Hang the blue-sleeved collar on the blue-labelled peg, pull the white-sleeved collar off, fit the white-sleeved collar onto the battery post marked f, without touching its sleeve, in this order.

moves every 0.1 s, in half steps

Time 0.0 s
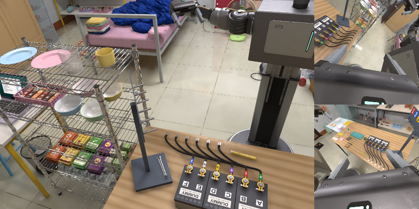C539 R525603516531553421409494460110e519611616 L640617444419550531513464592110e742622408

R500500500500500500460
R499506493500502500460
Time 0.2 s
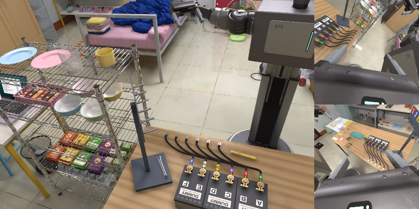C539 R525603516531553421408494460108e519611616 L640617444419550531513464592110e742622408

R497518481503504500460
R495534463507506499460
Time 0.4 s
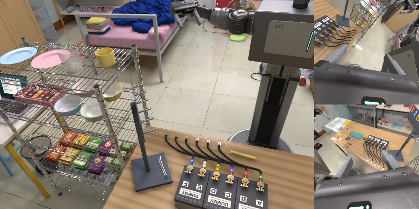C539 R525606514530554421408495462079e518612616 L640617445419550531513464592110e742622408

R494550445510510499460
R491564430510514499500
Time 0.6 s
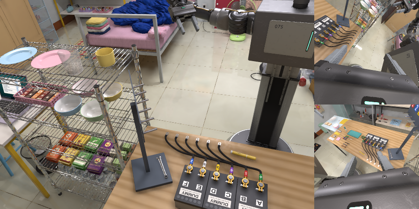C539 R524611508527557422406496465055e516612612 L640617445419550531513464592110e742622408

R492572421513516500500
R490574420513516500500
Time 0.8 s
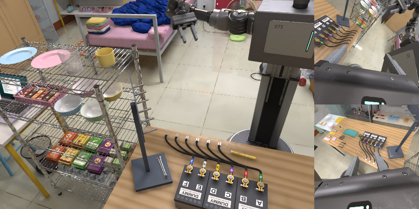C539 R524617501524560423405498469046e511613606 L640617444419550531513464592110e742622408

R490576417513516500500
R489578418513516500500
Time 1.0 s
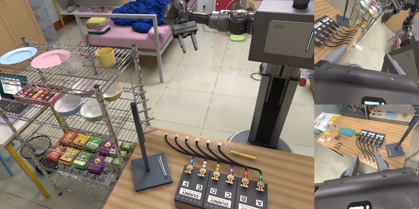C539 R522627491519564425403500475046e505617596 L640617445419550531513464592110e742622408

R489576418513518500500e460536393 Le500502500
R489576418513518500500e469522401 Le500504500
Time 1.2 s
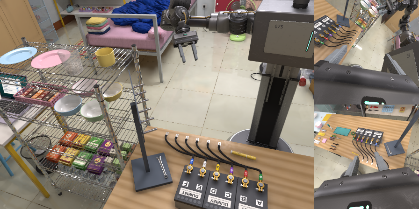C539 R521633484516566427402501480046e501621585 L640617444419550531513464592110e742622407

R492574418514516501500e478510411
R492576418514516501500e484502415
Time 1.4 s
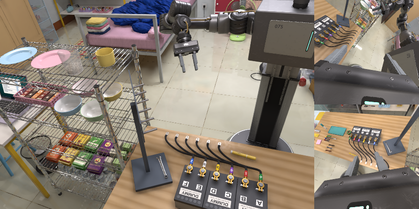C539 R520641476512570430401502485046e499622575 L640617444419550531513464592110e742622407

R489574418513518500500e489498415 Le502500499
R489576418513518500500e492494418
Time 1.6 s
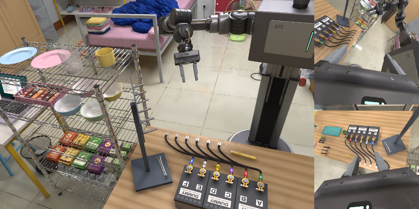C539 R519651465507574433400503493046e497622566 L640617444419550531513464592110e742622407

R489576421513518500500e497498412 Le504498502
R490574420513516500500e500500409 Le504498502
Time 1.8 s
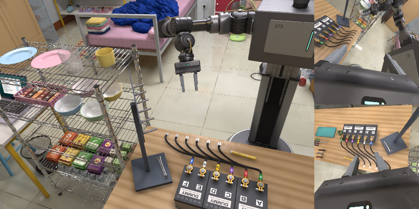C539 R518659457504577437400504499046e497622557 L640617445419550531513464592110e742622408

R490574420513516500500e504504408
R489574418514518501500
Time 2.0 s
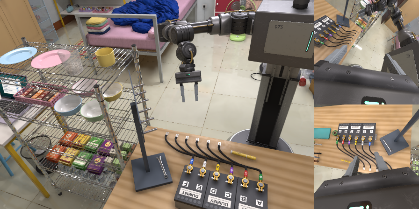C539 R517667448500580441400504504046e497623548 L640617444419550531513464592110e743622408

R489574421514518501500
R490576420513516500500
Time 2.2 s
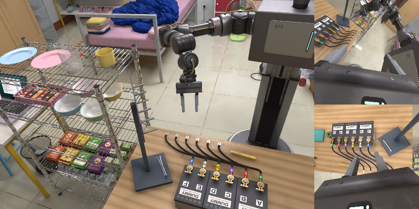C539 R516673442498583444400504509046e499624537 L640617444419550531513464592110e743621408

R490576420513516500500
R489576421513518500500
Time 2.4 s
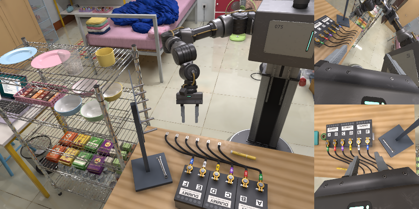C539 R515683432495586450401503516046e502627527 L640617444419550531513464592110e743622408

R489574421513518500500
R489576418511518501500
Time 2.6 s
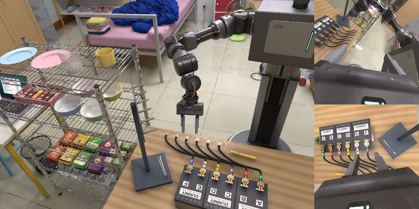C539 R514690423492588454403503522046e506630517 L640617444419550531513464592110e743622408

R490576417513516503500
R491578424511516501500
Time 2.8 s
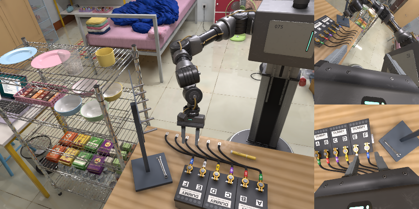C539 R513698415490591459404501528046e512632506 L640617444419550531513464592110e743622408

R492576434511514501500
R493574454508510501500
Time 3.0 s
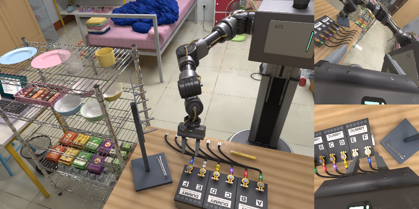C539 R512707408488592463405500532046e519635497 L640617444419550531513464592110e743622408

R495568475
R495548494
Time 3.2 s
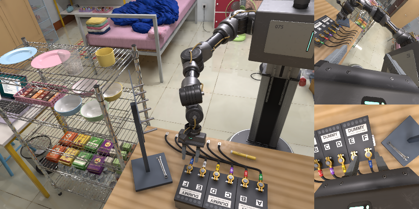C539 R512712407488593464406500533046e524638492 L640617444419550531513464592110e743622408

hold
hold
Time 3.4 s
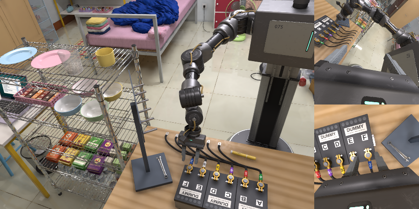C539 R512715407487592464406500533046e524639491 L640617444419550531513464592110e743622408

hold
R500500500
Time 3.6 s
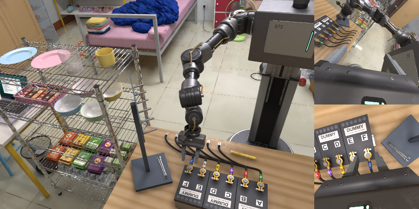C539 R512715407487592464406500533046e524639492 L640617444419550531513464592110e743622408

R500506500
R499528498
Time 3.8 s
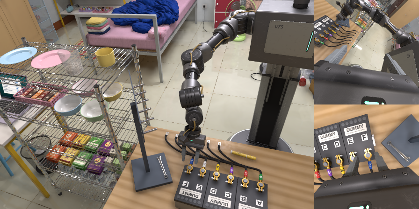C539 R512716407487592464406500533046e524639492 L640617444419550531513464592110e743622408

R497550497
R496556498
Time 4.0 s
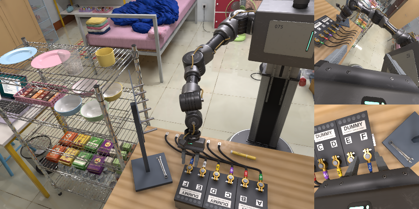C539 R511721406487592464406500533046e526642491 L640617445419550531513464592110e743622408

R499552498
R500544500
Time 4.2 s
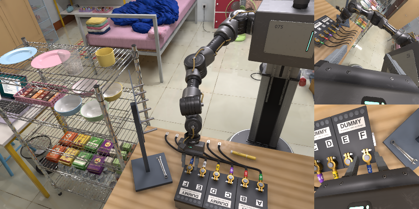C539 R511727406487592464406500533046e528645490 L640617444419550531513464592110e743622408

R501538502
R500520500
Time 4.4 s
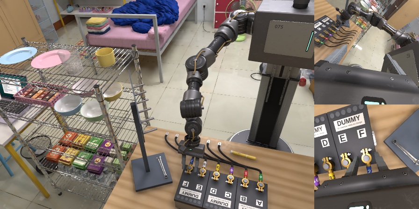C539 R511730406487592464406500533046e529647489 L640617444419550531513464592110e743622408

hold
hold
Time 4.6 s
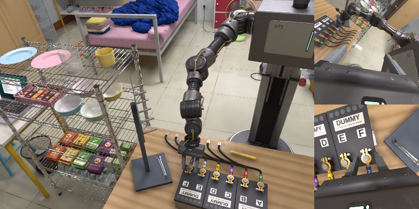C539 R511730406487592464406500533046e529648489 L640617444419550531513464592110e743622408

hold
R500502500500500500460
R500502500500500500460
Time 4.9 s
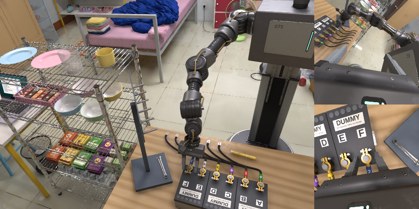C539 R511730406487592464406500533046e529648489 L640617444419550531513464592110e743622408

R500502500500500500460
R500502500500500500460
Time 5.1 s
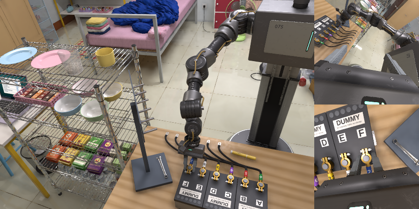C539 R511730406487592464406500533029e529648489 L640617445419550531513464592110e743622408

R500502500500500500471
hold
hold
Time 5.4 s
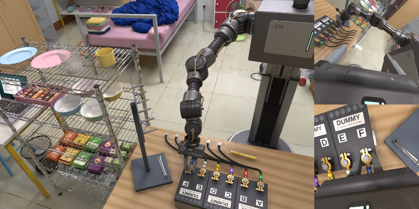C539 R511730406487592464406500533028e529648490 L640617445419550531513464592110e743622408

R500494500
R500482500
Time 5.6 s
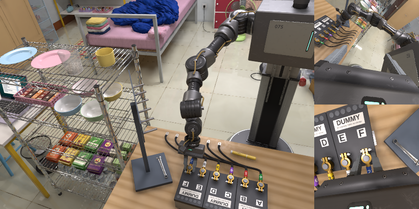C539 R511730406487592464406500533028e529648490 L640617444419550531513464592110e743622408

R500466500
R500452500
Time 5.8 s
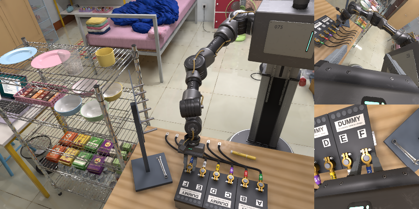C539 R511728406488593464406500533028e528646490 L640617444419550531513464592110e743622408

R497438500497502505500
R492428499493504511500
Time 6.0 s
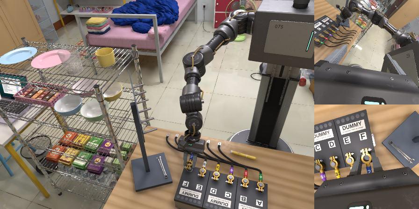C539 R511720406485591463406498534028e526643491 L640617445419550531513464592110e743622408

R486422496488506517500
R481422495484510524500
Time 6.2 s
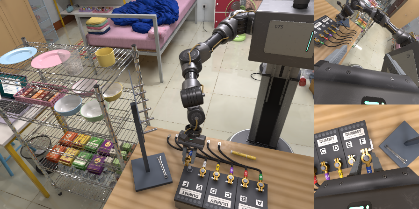C539 R510714406480589460407495536028e522640494 L640617444419550531513464592110e743622408

R479428497482512528500
R479426497480512529500
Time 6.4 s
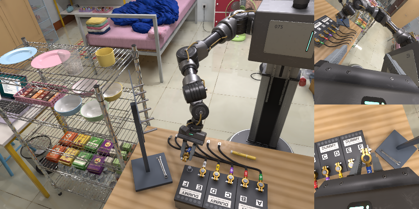C539 R507706405469584455409488540028e519638497 L640617444419550531513464592110e743622408

R481428495480512529500
R479430494480512529500
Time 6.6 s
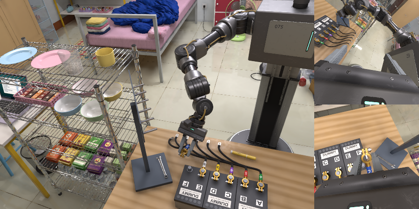C539 R505697405456575450413481546028e517636499 L640617444419550531513464592110e743622408

R479430494482512531500
R479428497480514532500
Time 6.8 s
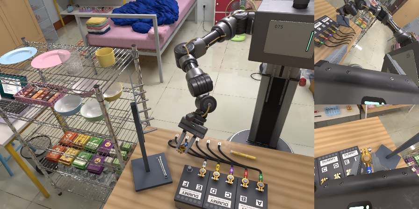C539 R503692404449568448417476550028e517634499 L640617444419550531513464592110e743622408

R480426498479514531500
R480426498480512529500
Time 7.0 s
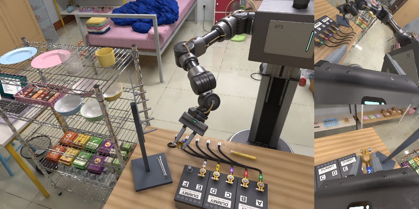C539 R500682404437555445424470557028e516632500 L640617444419550531513464592110e743622408

R480426498482512531500
R480426498482512531500
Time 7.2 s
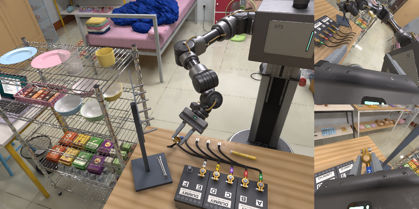C539 R498675404429544445430466563028e516631499 L640617444419550531513464592110e743622408

R480426498482512531500
R482426500480512529500
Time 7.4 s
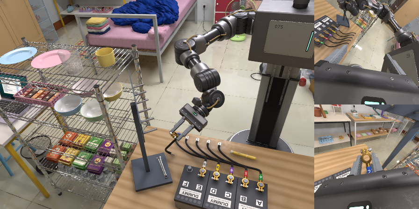C539 R496667404423533445436463568028e516629499 L640617444419550531513464592110e743622408

R484426500480512529500
R484424500480512529500
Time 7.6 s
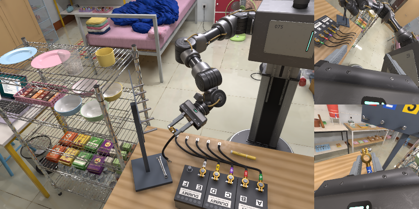C539 R495660404418521447443462573028e517626498 L640617444419550531513464592110e743622408

R484424500482512531500
R483424501480514532500
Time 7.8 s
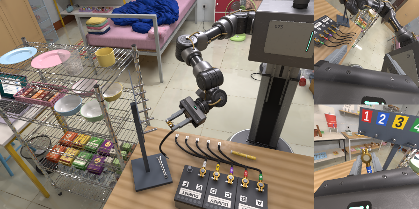C539 R493652404414508450451462578028e518623497 L640617444419550531513464592110e743622408

R486430502482512528500
R488440502484510524500
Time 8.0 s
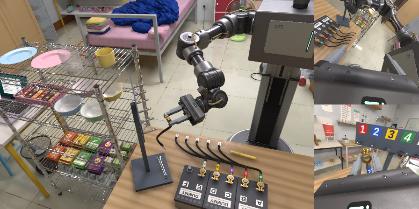C539 R491645404412496453458463583028e519620495 L640617444419550531513464592110e743622408

R491454502488508520500
R494468502493506514500
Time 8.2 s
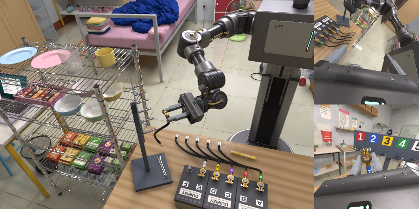C539 R490640404411488456463463585028e521617493 L640617444419550531513464592110e743622408

R497480500496502508500
hold
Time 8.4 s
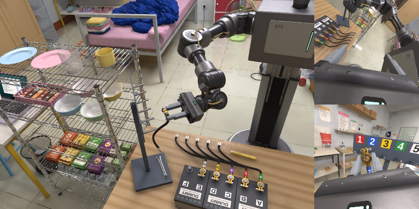C539 R490639404411486457464464586028e521616493 L640617444419550531513464592110e743622408

hold
hold
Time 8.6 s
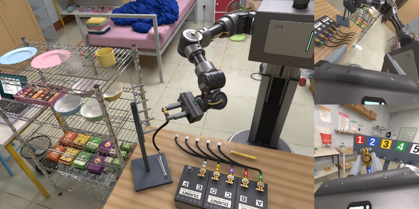C539 R490639404411486456464464586028e522616493 L640617444419550531513464592110e743622408

hold
hold
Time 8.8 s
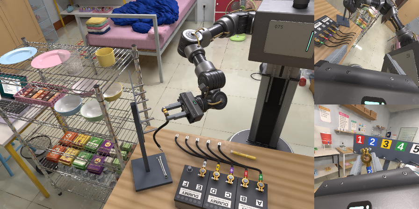C539 R490639404411486456464464586028e522616493 L640617444419550531513464592110e743622408

hold
R479502497
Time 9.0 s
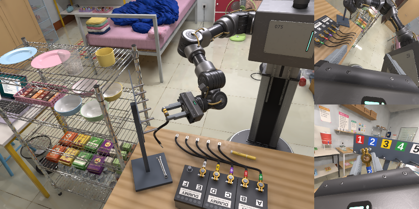C539 R490639404411486456464463586028e522616493 L640617444419550531513464592110e743622408

R460504492
R453504490
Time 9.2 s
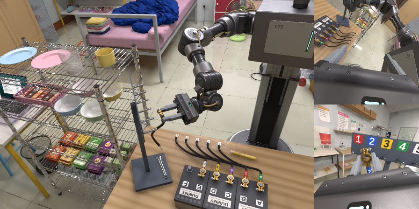C539 R486639403411486457464463586028e522614492 L640617444419550531513464592110e743622408

R458504491
R464502491
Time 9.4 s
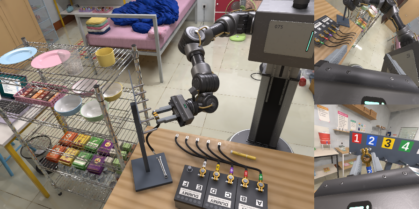C539 R480640402411486457464464586028e523613491 L640617444419550531513464592110e743622408

R468502493
R469502494
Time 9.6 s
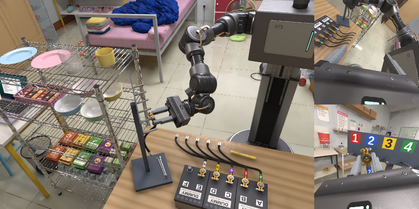C539 R478640401411486457464464586028e524612491 L640617444419550531513464592110e743622408

R469504494
R471506493
